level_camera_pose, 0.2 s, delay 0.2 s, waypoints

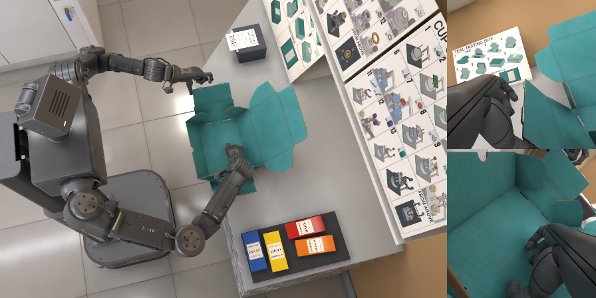R 12 1533 528, 2 100 -1, -20 2 98, 32, tips 12 9 91, 13 70 91, 5 37 62, -8 33 56, -18 33 50. L -86 1429 770, 46 85 -24, -82 31 -48, 32, tips 12 -9 91, 13 -70 91, 5 -37 63, -8 -34 56, -18 -33 50. Base. Camera 1534, -1 94 35, 100 1 0
R503883382502600499480502598032t500500500i500500500m500500500r500500500l500500500 L479857443546585476418531452032t500500500i500500500m500500500r500500500l500500500 B500500500

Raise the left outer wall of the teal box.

R503887381502600496480504598035t500499499i499504505 L483858431530580448406516470032t501500500m500500499r501500500l501500500
